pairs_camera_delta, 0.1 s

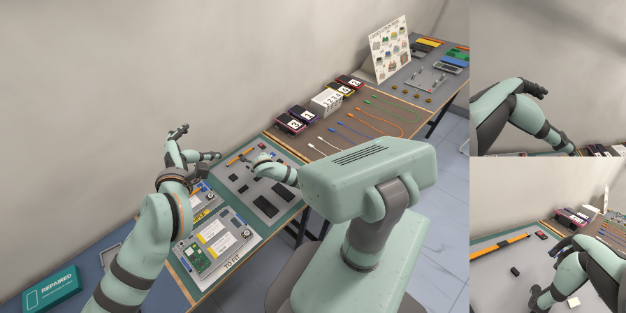R 98 33 1166, -29 41 87, 53 -69 50, 37, tips 13 5 95, 13 73 96, 5 36 62. L -73 -31 553, 57 -33 76, 74 60 -30, 81, tips 13 10 103, 18 -89 104, 3 -89 105. Base. Camera 942, -7 -68 -73

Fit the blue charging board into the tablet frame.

R: position x=+34 y=-28 z=+27 rotation rx=-1.3 ry=+5.0 rz=+5.7 grip=+1 thumb thumb_x=+0 thumb_y=+0 thumb_z=+0 index index_x=+0 index_y=+0 index_z=+0 middle middle_x=+0 middle_y=+0 middle_z=+1 | L: position x=+0 y=+0 z=+0 | base forward=+0 left=+0 turn_left=+0.0
